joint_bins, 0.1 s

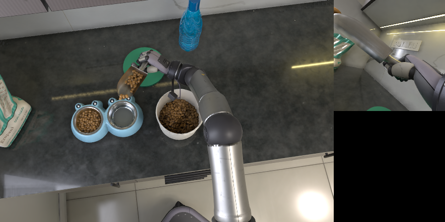R joints 124 41 -20 70 -70 68 64, 606 -429 1024, 70 45 -55, 67 -16 72, 0, tips 37 60 85, 20 27 66, 4 32 53, -9 35 55. Torso joints 775. Camera 267 -147 1936, 17 -23 -96, -80 -60 0

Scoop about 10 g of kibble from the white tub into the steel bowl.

118 120 133 115 131 119 130 1 128 128 128 128 128 128 128 128 128 128 128 128 128
